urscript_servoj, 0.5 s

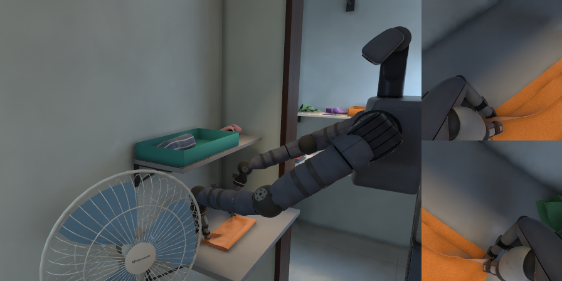R joints 62 14 -86 41 83 -47 22, 639 -84 785, -37 23 -90, 92 17 -34, 0, tips 13 42 125, 18 52 126, 7 45 63, -10 42 56, -22 41 51. L joints 48 17 -45 45 56 -62 6, 634 157 785, -38 -21 -90, -92 21 34, 0, tips 15 -39 125, 17 -51 125, 6 -45 63, -10 -43 56, -22 -42 51. Torso joints 762. Base. Camera 19 1109 1419, 52 -83 -21, -85 -53 0
servoj([1.0855, 0.2444, -1.4954, 0.7234, 1.4483, -0.8223, 0.3867]) # right
rq_move(255) # right
set_thumb([0.013, 0.042, 0.125]) # right
set_index([0.018, 0.052, 0.126]) # right
set_middle([0.007, 0.045, 0.063]) # right
set_ring([-0.010, 0.042, 0.056]) # right
set_little([-0.022, 0.041, 0.051]) # right
servoj([0.8422, 0.2883, -0.7767, 0.7795, 0.9821, -1.0740, 0.1094]) # left
rq_move(255) # left
set_thumb([0.015, -0.039, 0.125]) # left
set_index([0.017, -0.051, 0.125]) # left
set_middle([0.006, -0.045, 0.063]) # left
set_ring([-0.010, -0.043, 0.056]) # left
set_little([-0.022, -0.042, 0.051]) # left
set_torso([0.762])
set_base([0.000, 0.000, 0.0000])

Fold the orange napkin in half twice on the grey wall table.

servoj([1.0944, 0.3133, -1.5935, 0.8778, 1.2796, -0.6248, 0.6323]) # right
rq_move(236) # right
set_thumb([0.015, 0.032, 0.124]) # right
set_index([0.015, 0.062, 0.125]) # right
set_middle([0.007, 0.044, 0.073]) # right
set_ring([-0.009, 0.040, 0.065]) # right
set_little([-0.021, 0.039, 0.059]) # right
servoj([0.7610, 0.3379, -0.7602, 0.9274, 0.9047, -0.9214, 0.1964]) # left
rq_move(242) # left
set_thumb([0.015, -0.034, 0.124]) # left
set_index([0.016, -0.061, 0.125]) # left
set_middle([0.006, -0.043, 0.073]) # left
set_ring([-0.010, -0.040, 0.065]) # left
set_little([-0.021, -0.040, 0.058]) # left
set_base([0.000, 0.000, 0.0001])
